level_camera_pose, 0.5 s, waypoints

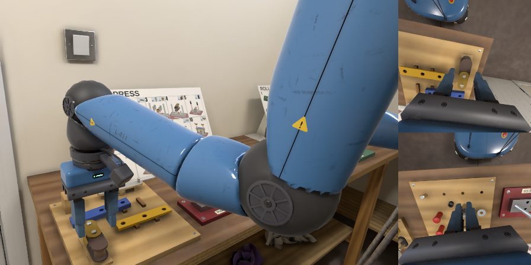R 259 315 743, 0 100 1, -70 1 -71, 11. L -167 318 418, 0 100 0, -79 0 -62, 45. Base. Camera 1204, 2 30 96, 100 -7 0
R565579436500600501430501429011 L458579354500600500421500438045 B500500500

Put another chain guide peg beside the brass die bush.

R527564418500600500457500410000
